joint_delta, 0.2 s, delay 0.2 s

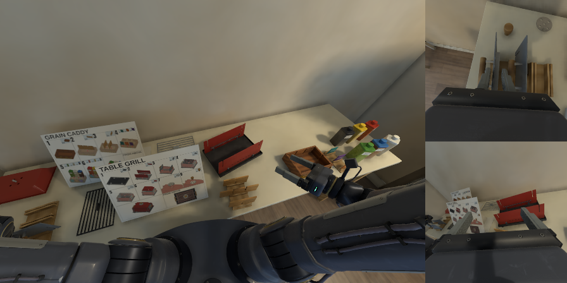R joints 73 -4 -1 136 61 84 47, 290 -298 333, 77 59 -23, 52 -79 -32, 110. L joints 79 29 10 96 -85 28 -74, 158 737 121, -16 55 -82, 96 28 0, 24. Torso joints 582. Base. Camera 47 -7 790, 63 -7 -77, -11 -99 0

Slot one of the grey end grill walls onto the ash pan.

L495511492499481496523500 B500500500
